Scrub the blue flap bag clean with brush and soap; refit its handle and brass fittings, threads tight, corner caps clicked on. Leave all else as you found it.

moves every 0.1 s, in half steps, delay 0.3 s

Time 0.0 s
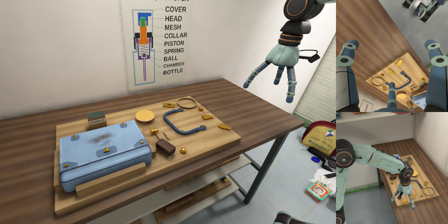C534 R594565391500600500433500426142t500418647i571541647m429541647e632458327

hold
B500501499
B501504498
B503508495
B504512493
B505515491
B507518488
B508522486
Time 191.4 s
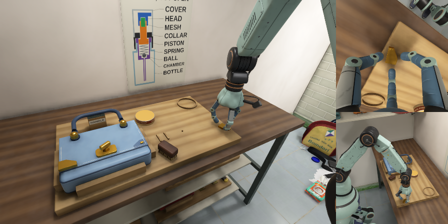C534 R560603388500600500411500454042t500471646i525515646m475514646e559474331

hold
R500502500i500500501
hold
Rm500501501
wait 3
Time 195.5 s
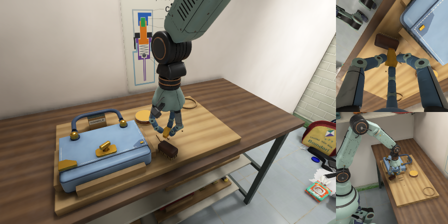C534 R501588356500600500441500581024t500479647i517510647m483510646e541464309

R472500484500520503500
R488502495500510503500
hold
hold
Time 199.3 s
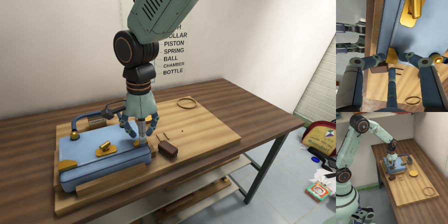C534 R484587347500600500478500598034t500475647i521512646m479512646e534466307

Rt500505500i496498500m504498500
Rt500505500i496498500m504498500
Rt500505500i496498500m504498500
Rt500505500i496497500m504498500
Rt500505500i496497500m504497500
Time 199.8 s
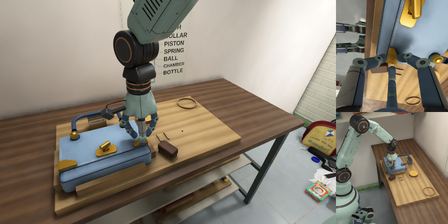C534 R484587347500600500478500598025t500480647i518510646m482510646e534466307

Rt500505500i496497500m504497500
Rt500505500i496498500m504497500
Rt500505500i495498500m504498500
Rt500505500i495498500m504498500
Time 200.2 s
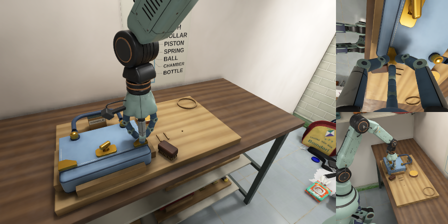C534 R484587347500600500478500598014t500486647i513508647m487508647e534466307

Rt500505500i495497500m504498500
Rt500505500i495497500m505497500
R500504500i495497500m505497500
R500510500t500504498i496497498m504498498
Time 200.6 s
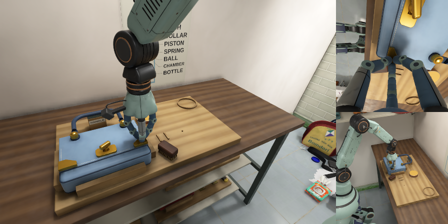C534 R484587347500600500478500598003t500492647i508505647m491505647e534466307

R500514500t500506497i494496496m506496496
R502518499t500507496i492495495m507496495
R502522499t500514492i483490489m517490489
R500526500t500519489i477486484m522487484
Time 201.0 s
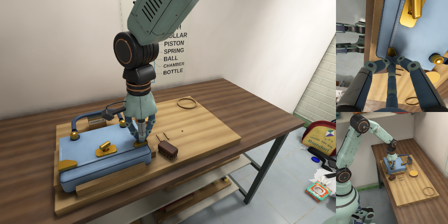C534 R484588347500600500478500598000t500493648i507504648m493504648e534466308

R500530500i478486484
R501534502
R501536502t500517490
hold
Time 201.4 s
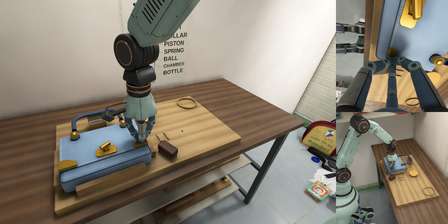C534 R484588347499600500478500598000t500495647i506504647m494504646e533466308

hold
R501530502t500513492i482489488m517489488
R501524502t500497498i498498496m502498496
R501514502t500481500i517508500m484509500
R503500500t500477501i523512501m477513501
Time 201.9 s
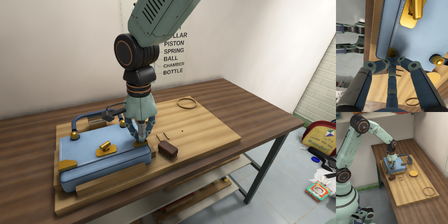C534 R484588347499600500478500598000t500495646i505504646m494504646e533467308

R506480501t500479502i522513502
R510466502t500481501i516509501m484509501
R514458507t500492500i506504500m494503500
R517452512m498501500
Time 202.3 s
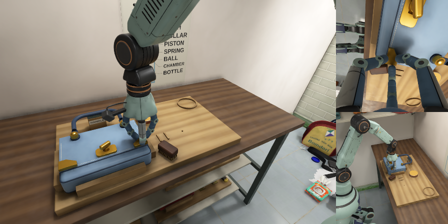C534 R484588347500600500478500598029t500478646i520511646m480511646e534467308

R520450512
R523450512t500501500
R523452512
R523452512
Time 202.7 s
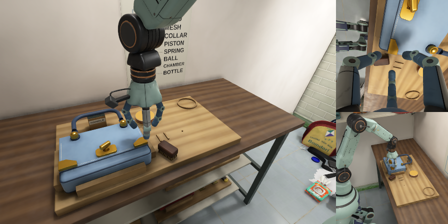C534 R488578349500600500478500598051t500466646i529517646m471517646e539463305

R520454512
R518458509
R514468507
R509478505
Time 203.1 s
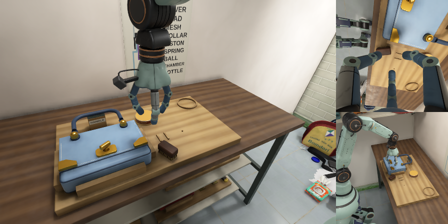C534 R493568351500600500478500598051t500467646i529517646m471517647e545459301

hold
R501498502
hold
hold
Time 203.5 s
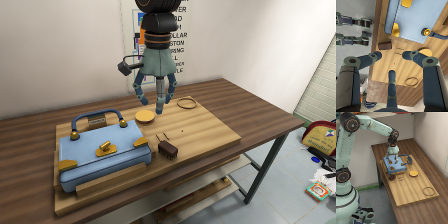C534 R495561353500600500478500598051t500467646i529517646m471517647e548458298

hold
hold
hold
hold
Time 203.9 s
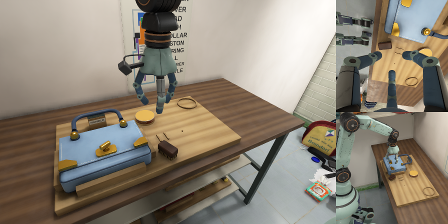C534 R495561353500600500478500598051t500467646i529517646m471517647e548458298

hold
hold
hold
hold
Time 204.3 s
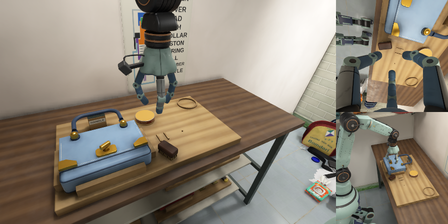C534 R495561353500600500478500598051t500467646i529517646m471517647e548458298

done
